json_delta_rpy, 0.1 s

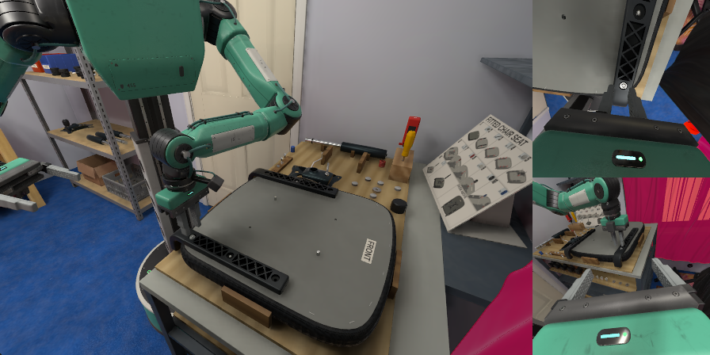R 292 -318 228, 63 73 -26, 76 -65 -1, 110. L 474 -83 122, 0 0 -100, 40 -92 0, 26. Base. Camera 947 -195 523, -70 51 -51, 59 80 -1

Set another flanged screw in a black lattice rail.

{"left": {"position": {"x": -8.4, "y": 16.0, "z": 1.5}}}
